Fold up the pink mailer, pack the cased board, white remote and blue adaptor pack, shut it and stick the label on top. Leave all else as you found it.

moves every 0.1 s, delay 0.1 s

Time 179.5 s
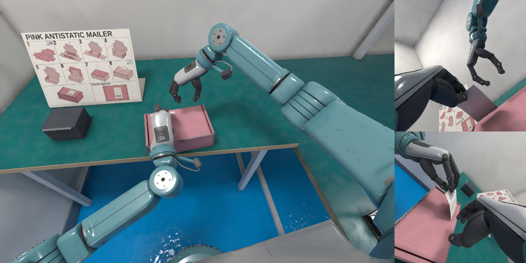C552 R490598366497600503400498493040t515520624i521574625m504574625e562564317 L475596345479546586511589455000t515458623i521448625m505447625e428603250 E486552

Le510499505
hold
R499500500
R500500500
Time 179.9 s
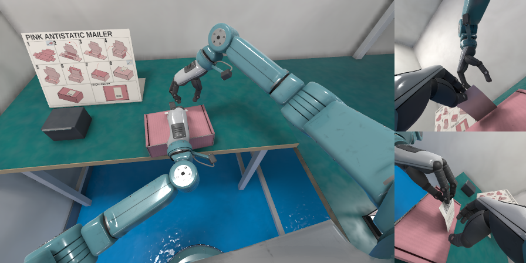C552 R490598366497600503400498493040t515520624i521574625m504574625e562564317 L483597348479547586511588455000t515458623i521448625m505447625e435603254 E486552

L500503499
L501510498
R494505498 L501516496
R484513494 L502519493
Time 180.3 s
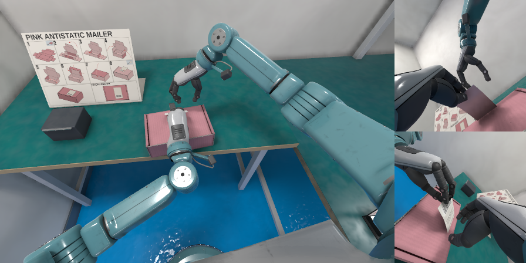C552 R490598366497600503400498493040t515520624i521574625m504574625e562564317 L483599347479547586511588454000t515458623i521448625m505447625e435603253 E486552

R477520492 L502520491
R477523493 L502519490t500489496
R482523495 L502516492
R489523497 L502514494
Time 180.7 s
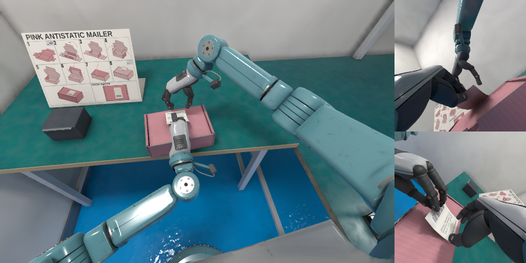C552 R483605363497600503400498493040t515520624i521574625m504574625e556567316 L484607344479547586511588455000t515458623i521448625m505447625e436605250 E486552

R495520499 L501510497
R498518499
R500513500
hold
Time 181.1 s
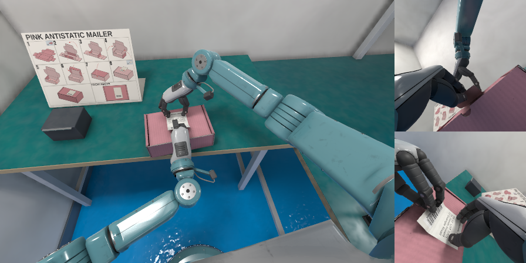C552 R479614362497600503400497493040t515520624i521574625m504574625e553571315 L484611343479547586511588455000t515458623i521448625m505447625e436606248 E486552

R501503500 L500501501
R501497498
R503493490e514501501 L500501501
R506492478 L499502502
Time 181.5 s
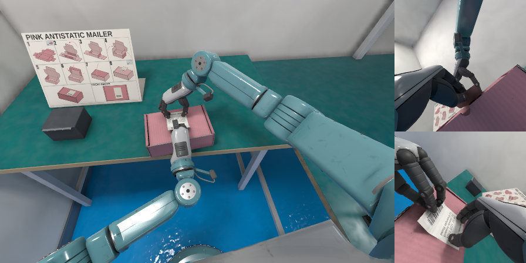C552 R479614362498600503400498493040t515520624i521574625m504574625e554571314 L484611343479547586511588455000t515458624i521448625m505447625e436606248 E486552

R506500476
R504512485 L500501501500499500500
R501515495
hold
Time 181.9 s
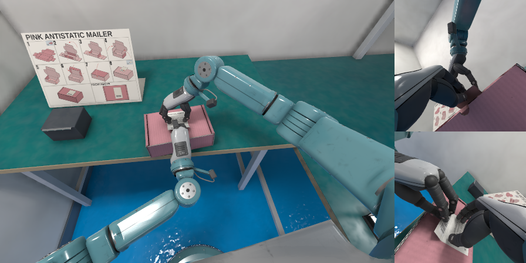C552 R481614354497600504400497493040t515519624i521574625m504574625e561574313 L484611343479547586511588455000t515458624i521448625m505447625e436606249 E486552

R501508499
R501508499
Rt501500501
L500499500t501492497i499508497m500503498
Lt500497499i500503499m500501499
R501508500t502500501 L500498500t500501500i500499500m500499500
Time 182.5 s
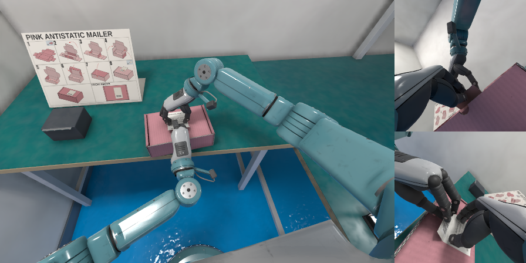C552 R481614354498600504400498493040t514519624i521574625m504574625e561574313 L484612343479547586511588455000t515459624i521448625m504447625e437606249 E486552

R501508501 L501497499t500501500i500498500m500498500
R500508502 L501497497t500501500i500497500m500497500
L501497494t500501499i500497500m500497500e497500499
L502498491t500503499i500493500m500494500
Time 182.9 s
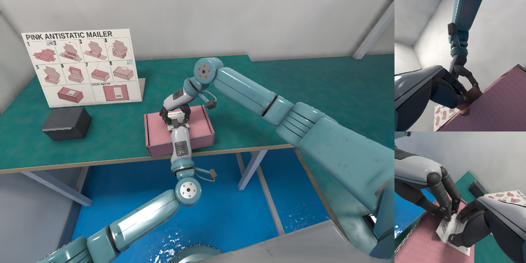C552 R481614354498600504400498493041t516519625i521574625m504574625e561574313 L484611343479547586511588455002t514463625i521447625m504446625e437606249 E486552

Rt500501500 L503498491t500504498i500492500m500494500
L503498492
Rt497501500 L503498493t500501498
Rt496501500 L502499494
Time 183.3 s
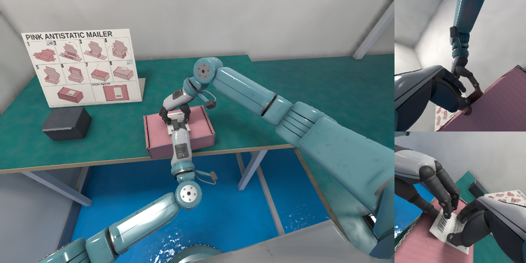C552 R481614354498600503400498493041t519519625i521574625m504574625e560574313 L484611341478547586511589455017t515472624i521439625m504439625e436606248 E486552

Rt495502500 L503499494t500497499
Rt494502500 L503499494t500496499
Rt493502500 L502499495t500496500
R501508502 L499501498t500498501
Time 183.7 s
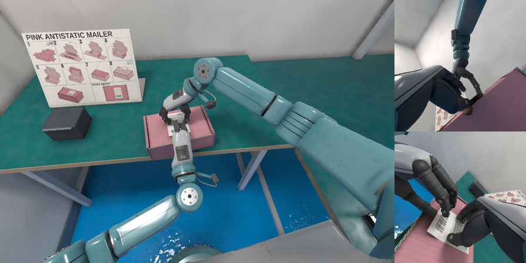C552 R481614354498600503400498493041t518519625i521574625m504574625e560574314 L485610339479546586511589455017t515470623i521438625m504439625e436606247 E486552

Rt494502499 L499501499
Rt494502499 L500500499
Rt493502499 L501499498
R501508502 L501500497
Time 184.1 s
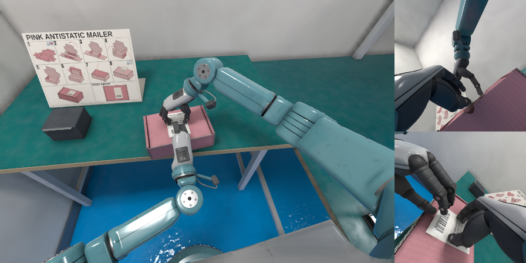C552 R481614354498600503400498493040t517519624i521574625m504574625e560574313 L485610338479547586511588455015t516469624i521438625m504439625e436607247 E486552

Rt493502500 L501500496
Rt492502500 L501500495
L501500497
hold
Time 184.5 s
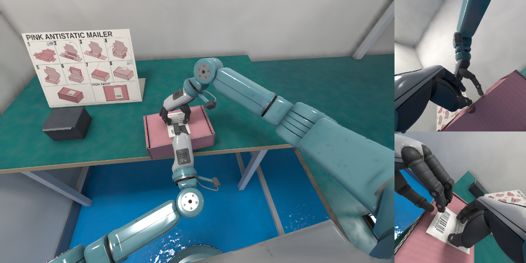C552 R481614354498600503400498494040t517519624i521574625m504574625e561574313 L486609336479547586511588455015t516468624i521438625m504439625e436607245 E486552

hold
Rt492502500
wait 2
Rt491502499 L500501502
hold
Rt492501499
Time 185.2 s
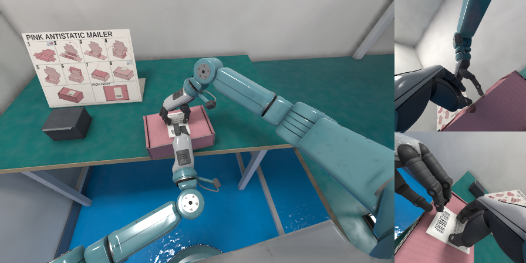C552 R481614354498600503400498494039t514520624i521574625m504574625e561574313 L486610336479547586511588455015t516468624i521438625m504439625e436607245 E486552

hold
Rt496500500
R501507502 L498500499t500502500i500498500m500497500
R501500501500498501500t499500500 L492496487
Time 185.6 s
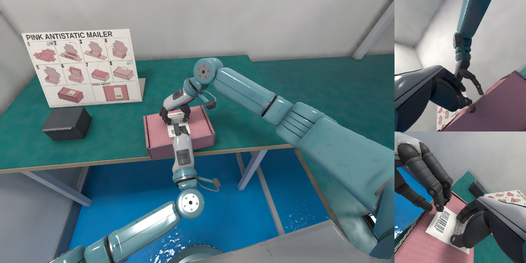C552 R481614354498600503400498494039t511520624i521574625m504574625e561574313 L486609336479547586511588455015t516469624i521438625m504439625e436607245 E486552

R501494496500496501500t500499500 L483491474t500503500i500497500m500497500
R505492478 L470486469t500505500i500495500m500495500e464501479
R510495462t504499501 L460482471t500503500i500497500m500497500e456496480
R509506469499500500500t505499500 L455480476t500507500i500493500m500493500e454492480
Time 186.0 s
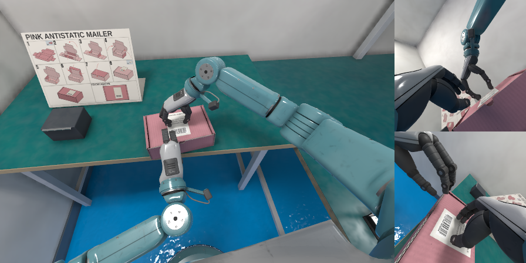C552 R483612348497600504401498490040t510520624i521574625m504574625e563574312 L477605325479547586511588454024t515472624i521434625m504434625e427608239 E486552

R504513487 L454478481t500502500i500498500m500498500e455488480
R500511498t502500500 L456479486t500507500i500493500m500493500e459486483
R500506501 L463481490t500510500i500491500m500491500
R498505510 L478489495i500491500
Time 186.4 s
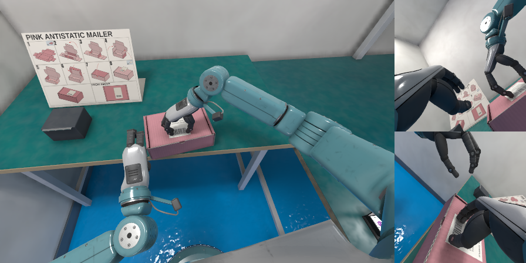C552 R484614343497600503400498490041t514518624i521574625m504574625e569578310 L459596317479547586511588454035t515478624i521428625m504428625e409604231 E486552

R495505520 L492496499
R493504527 L499500501500500500500
R493504528t496501500
R493505528t495501500
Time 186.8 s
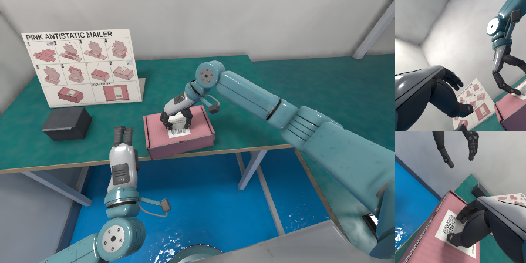C552 R482614350498600502400498490041t519519624i521574625m504574625e564576312 L455594316479547586511588454050t515486624i521421625m504421625e403601229 E486552

R493505528
R493505528t494501500 L500501501
R494503526t493501500
R496497518t492501500
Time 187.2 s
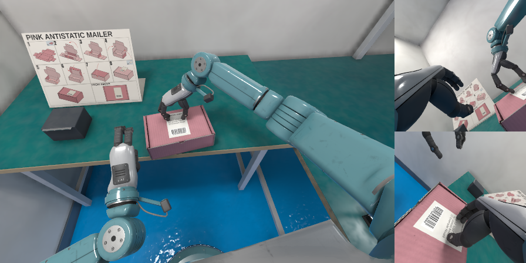C552 R479614361498600502400498490040t518520624i521574625m504574625e554571315 L455594316479547586511588455050t515486624i521421625m504421625e403601229 E486552

R500487509
R511472505t498500500
R523462503t502499500
R530458501t504499500
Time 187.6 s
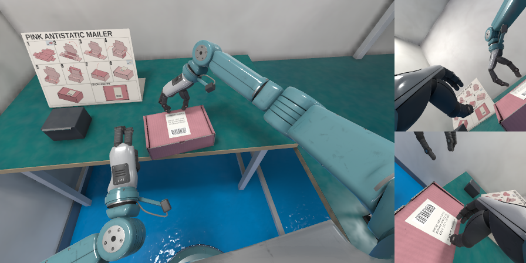C552 R482606365498600503400498490039t511520624i521574625m504574625e552566316 L455594316479547586511588454050t515486624i521421625m504421625e404601228 E486552

R532460498
R536468499e533489502
R538478501
R526489501
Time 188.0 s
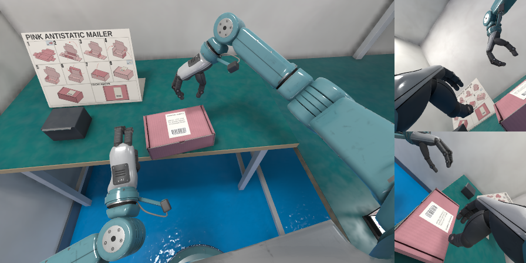C552 R496591364497600503400498490040t515519624i521574625m504574625e565562318 L455594316479547586511588454050t515486624i521421625m504421625e403601228 E486552

R510497500
hold
hold
hold
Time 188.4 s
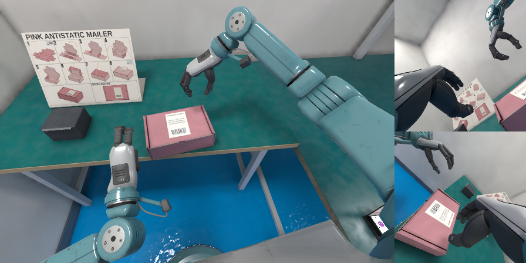C552 R500589364497600503401498490040t515519624i521574625m504574625e570561318 L455594316479547586511588454050t515486624i521421625m504421625e403601228 E486552

hold
hold
L500500499
hold
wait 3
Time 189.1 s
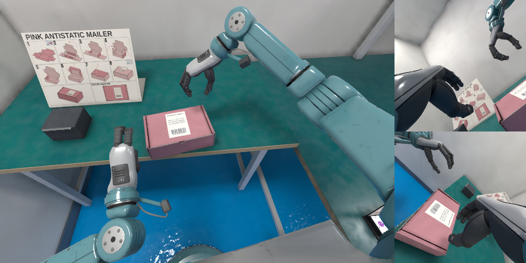C552 R500589365497600503401498490040t515519624i521574625m504574625e570561318 L455594316479547586511588454050t515486624i521421625m504421625e403601228 E486552

hold
hold
hold
hold
